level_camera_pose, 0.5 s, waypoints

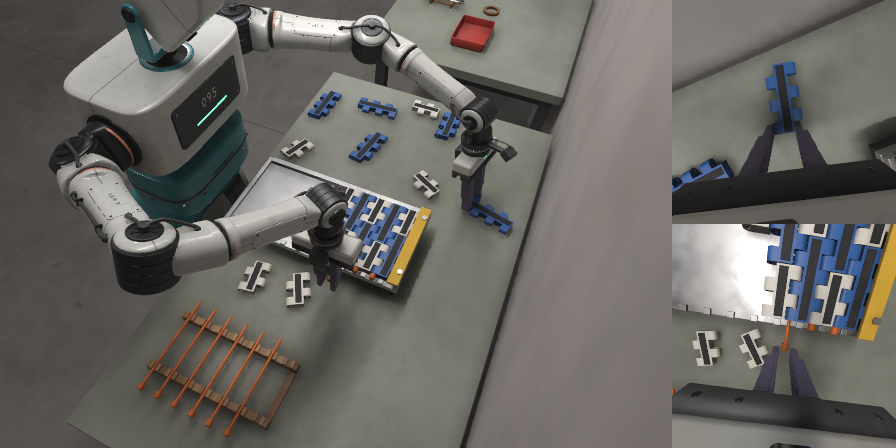R -20 910 520, 0 100 0, 91 0 -42, 20. L 340 961 784, 14 98 -11, -63 0 -78, 38. Base. Camera 1827, 0 80 59, 100 0 0
R495727380500600500591500458020 L585740446514598489437500422038 B500500500

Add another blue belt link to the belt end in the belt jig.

R494727377500600500591500458020 L585740446514598489437500423028
